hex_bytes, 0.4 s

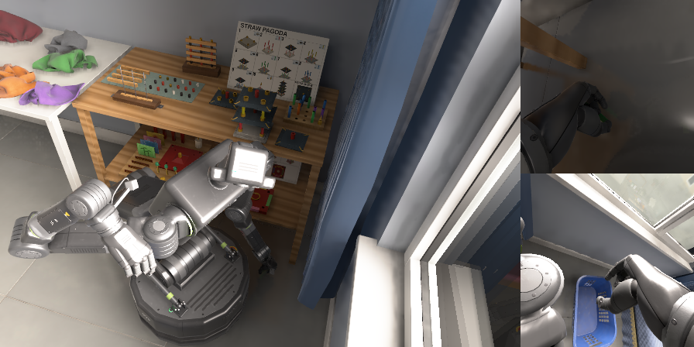R -230 857 518, 0 100 0, 84 0 -55, 23, tips 15 20 125, 15 73 125, 7 44 74, -10 40 66, -22 39 59. L 158 1727 1033, -32 94 -10, -83 -33 -44, 7, tips 4 -31 123, 18 -62 107, 6 -43 74, -10 -33 67, -30 -102 104. Base. Camera 1757, 6 70 71, 100 -8 0

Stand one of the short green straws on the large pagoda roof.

800800800800800800C1B8008008008008008008008008008008008008008008008448177D08077F3892F4A800800800800800800800800800800800800800800800800800800
